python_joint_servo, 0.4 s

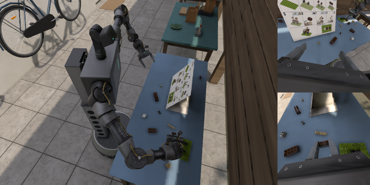R joints 58 52 -75 78 -48 29 -146, 557 -283 70, 13 78 -62, 99 -17 0, 31. L joints -8 105 -45 135 15 5 -119, 369 347 200, 55 -65 -53, -77 -64 0, 110. Torso joints 735. Base. Camera 317 -767 1170, -3 62 -79, 100 4 0
right.servo_j([1.009, 0.915, -1.305, 1.361, -0.840, 0.499, -2.554])
right.gripper.move(0.031)
left.servo_j([-0.148, 1.838, -0.779, 2.359, 0.257, 0.085, -2.080])
left.gripper.move(0.110)
torso.move(0.735)
base.move(0.000, 0.000, 0.000)

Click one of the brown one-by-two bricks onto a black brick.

right.servo_j([1.105, 0.884, -1.377, 1.005, -0.877, 0.673, -2.644])
right.gripper.move(0.021)
